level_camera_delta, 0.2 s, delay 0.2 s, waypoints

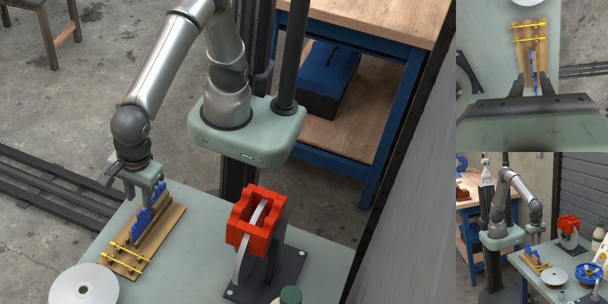R -158 950 762, 0 100 0, -89 0 45, 32. Camera 1096, 3 72 69, 100 -4 0

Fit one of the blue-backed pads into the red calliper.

R498549496
